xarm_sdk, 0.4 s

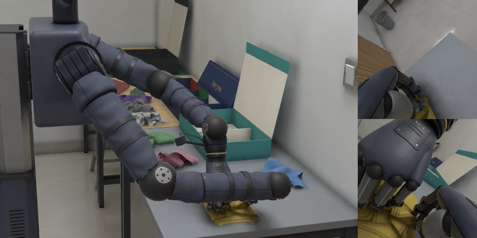R 533 -226 840, 3 42 -91, 6 91 42, 0, tips 15 45 122, 21 58 126, 4 55 124, -12 51 122, -28 53 109. L 424 -221 840, 2 26 -97, 7 96 26, 0, tips 16 -44 122, 21 -57 125, 4 -56 125, -13 -52 122, -28 -54 109. Base. Camera -38 -1567 1556, 25 92 -31, 97 -25 2
right.set_servo_cartesian([533.4, -226.4, 839.6, 155.4, -0.1, 176.0])
right.set_gripper_position(0)
right.move_thumb(15.1, 44.6, 121.9)
right.move_index(21.0, 58.2, 125.9)
right.move_middle(4.2, 54.7, 124.5)
right.move_ring(-12.4, 50.9, 121.8)
right.move_little(-27.6, 53.2, 109.5)
left.set_servo_cartesian([424.0, -221.4, 839.9, 165.0, -0.1, 176.1])
left.set_gripper_position(0)
left.move_thumb(16.2, -43.7, 122.0)
left.move_index(21.4, -56.6, 125.3)
left.move_middle(3.9, -56.2, 124.5)
left.move_ring(-12.6, -51.5, 121.6)
left.move_little(-27.8, -53.6, 109.1)
base.move(0.0, 0.0, 0.0)

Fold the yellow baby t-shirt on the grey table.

right.set_servo_cartesian([533.5, -229.9, 842.7, 154.9, -0.2, 176.0])
right.set_gripper_position(19)
right.move_thumb(15.1, 36.6, 122.9)
right.move_index(21.0, 60.2, 124.9)
right.move_middle(4.2, 61.7, 125.5)
right.move_ring(-12.4, 61.9, 121.8)
right.move_little(-27.6, 60.2, 109.5)
left.set_servo_cartesian([424.0, -224.9, 842.1, 165.0, -0.1, 176.2])
left.set_gripper_position(18)
left.move_thumb(15.2, -36.7, 123.0)
left.move_index(20.4, -59.6, 124.3)
left.move_middle(3.9, -62.2, 124.5)
left.move_ring(-12.6, -60.5, 121.6)
left.move_little(-28.9, -62.6, 110.1)
